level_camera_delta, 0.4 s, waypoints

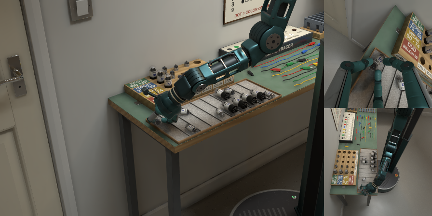R -49 823 1383, -33 75 57, 77 -13 63, 28, tips 0 -22 152, 19 11 152, -19 11 152. Base. Camera 859, -2 49 87, 100 4 0

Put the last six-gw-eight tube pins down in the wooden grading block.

R497507503501500501501t500500500i500500500m500500500 B499500500
